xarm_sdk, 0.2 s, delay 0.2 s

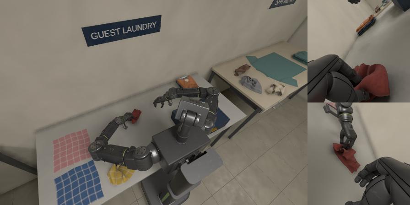R 468 -128 161, 0 0 -100, 61 79 0, 37, tips 13 15 105, 18 64 105, 3 64 105, -11 65 102, -23 66 92. L 540 103 25, 16 -33 -93, -40 84 -37, 3, tips 13 -28 105, 18 -44 106, 3 -43 105, -10 -39 102, -24 -40 92. Base. Camera -147 306 1116, 54 -34 -77, -48 -88 5
right.set_servo_cartesian([468.0, -127.6, 161.2, -180.0, 0.0, 142.1])
right.set_gripper_position(388)
right.move_thumb(13.0, 14.6, 104.6)
right.move_index(17.5, 63.7, 105.2)
right.move_middle(3.2, 64.3, 105.4)
right.move_ring(-10.7, 64.6, 102.2)
right.move_little(-23.4, 66.0, 91.9)
left.set_servo_cartesian([540.3, 102.8, 24.8, -158.5, 0.4, -154.7])
left.set_gripper_position(33)
left.move_thumb(13.0, -28.1, 104.6)
left.move_index(18.3, -44.0, 106.1)
left.move_middle(2.7, -43.5, 105.5)
left.move_ring(-9.8, -39.1, 101.6)
left.move_little(-23.7, -39.7, 91.8)
base.move(0.0, 0.0, 0.0)

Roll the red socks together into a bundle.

right.set_servo_cartesian([468.1, -127.9, 161.1, -180.0, 0.0, 142.1])
right.set_gripper_position(387)
right.move_thumb(12.8, 13.9, 104.2)
right.move_index(17.5, 63.6, 105.0)
right.move_middle(3.3, 63.5, 105.3)
right.move_ring(-10.6, 65.0, 102.0)
right.move_little(-23.3, 66.1, 91.9)
left.set_servo_cartesian([549.1, 90.5, 46.8, -174.8, 1.5, -153.6])
left.set_gripper_position(0)
left.move_thumb(20.0, -73.3, 74.0)
left.move_index(13.7, -15.1, 89.1)
left.move_middle(4.8, -29.0, 97.4)
left.move_ring(-9.0, -34.5, 99.0)
left.move_little(-23.6, -39.7, 91.8)
base.move(0.0, 0.1, 0.0)
